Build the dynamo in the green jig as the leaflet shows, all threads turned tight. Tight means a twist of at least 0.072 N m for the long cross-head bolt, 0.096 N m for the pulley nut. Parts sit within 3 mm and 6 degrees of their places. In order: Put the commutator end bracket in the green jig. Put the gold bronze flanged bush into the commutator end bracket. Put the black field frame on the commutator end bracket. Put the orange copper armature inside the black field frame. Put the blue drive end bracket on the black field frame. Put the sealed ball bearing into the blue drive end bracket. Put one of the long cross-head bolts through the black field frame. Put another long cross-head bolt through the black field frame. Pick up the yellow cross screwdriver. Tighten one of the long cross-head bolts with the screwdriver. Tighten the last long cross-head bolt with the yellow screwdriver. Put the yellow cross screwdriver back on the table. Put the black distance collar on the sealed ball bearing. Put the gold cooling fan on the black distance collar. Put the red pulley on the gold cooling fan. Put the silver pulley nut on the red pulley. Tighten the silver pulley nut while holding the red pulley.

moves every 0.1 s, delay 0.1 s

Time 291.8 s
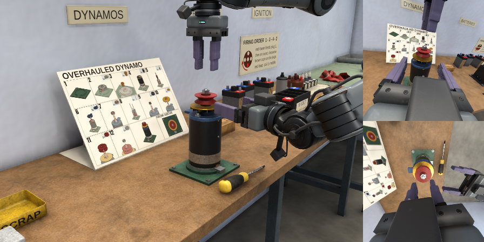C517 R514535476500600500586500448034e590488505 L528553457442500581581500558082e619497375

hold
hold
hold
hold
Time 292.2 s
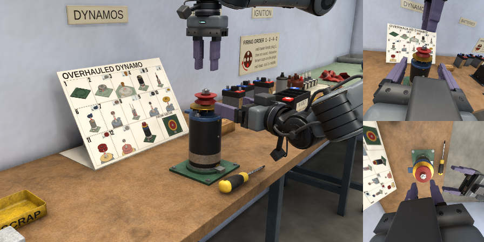C517 R514535476500600500586500448034e590488505 L528553457442500581581500558082e619497375

hold
hold
hold
hold
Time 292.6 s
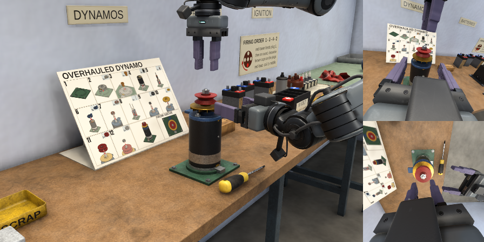C517 R514535476500600500586500448034e590488505 L528553457442500581581500558082e619497375

done
